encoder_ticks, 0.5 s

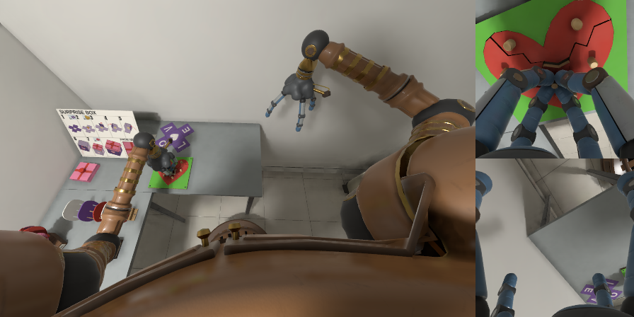R joints 67 79 -85 113 82 -99 -45, 611 -371 1129, 0 0 -100, 0 100 0, 195, tips 0 -110 179, 109 0 179, 0 109 179, -109 0 179. L joints 75 31 -90 108 32 -105 127, 563 301 846, 0 0 -100, 22 -98 0, 7, tips 0 14 179, 14 0 179, 0 -13 179, -13 0 179. Torso joints 460. Base. Camera 101 -14 1686, 47 -9 -88, -19 -98 0
2813,2942,1085,3337,2976,918,1534,195,0,-110,179,109,0,179,0,109,179,-109,0,179,2901,2401,1021,3281,2414,850,3497,7,0,14,179,14,0,179,0,-13,179,-13,0,179,460,0,0,2048

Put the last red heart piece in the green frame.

2813,2942,1085,3338,2976,918,1535,195,0,-110,179,109,0,179,0,109,179,-109,0,179,2905,2398,1016,3272,2408,860,3490,0,0,8,176,5,0,175,0,-4,175,-5,0,175,460,0,0,2048
